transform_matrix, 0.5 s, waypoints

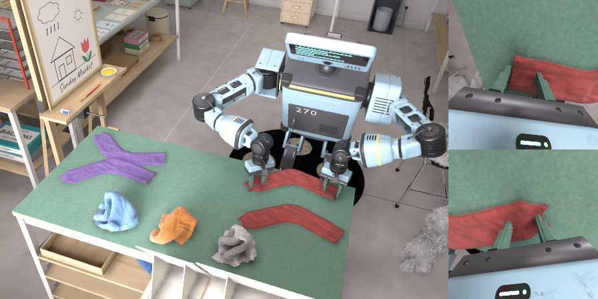R 441 -171 814, -1 0 -100, 66 -75 0, 48. L 382 132 817, 1 0 -100, -24 -97 0, 48. Base. Camera 1715 71 2019, -75 -23 -63, -32 95 4
right matrix: 0.751 0.660 -0.007 0.441 0.660 -0.751 -0.004 -0.171 -0.008 -0.002 -1.000 0.814; gripper: 0.048
left matrix: 0.971 -0.241 0.011 0.382 -0.241 -0.971 0.002 0.132 0.011 -0.005 -1.000 0.817; gripper: 0.048
base: 0.000 0.000 0.000

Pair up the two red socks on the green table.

right matrix: 0.752 0.659 -0.009 0.441 0.659 -0.752 -0.005 -0.172 -0.010 -0.002 -1.000 0.811; gripper: 0.045
left matrix: 0.970 -0.241 0.019 0.383 -0.241 -0.971 0.002 0.133 0.018 -0.007 -1.000 0.817; gripper: 0.045
